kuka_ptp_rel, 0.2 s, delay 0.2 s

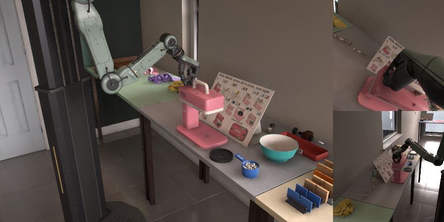R joints -56 5 118 1 -86 -1, 343 426 1071, -1 0 -100, 55 84 0, 8, tips 19 37 148, 21 76 149, 8 52 79, -13 50 70. Torso joints 833. Base. Camera 1038 -949 1549, -48 79 -39, 86 51 -3

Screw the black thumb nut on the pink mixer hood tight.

PTP_REL {A1 -4.64, A2 1.83, A3 -2.35, A4 -11.15, A5 -5.07, A6 16.32}
GRIP(0.0)
SET_thumb({thumb_x 0.2, thumb_y -1.8, thumb_z 0.5})
SET_index({index_x 0.3, index_y 1.7, index_z 0.6})
SET_middle({middle_x 0.0, middle_y 1.0, middle_z -0.5})
SET_ring({ring_x 0.0, ring_y 1.5, ring_z -1.3})
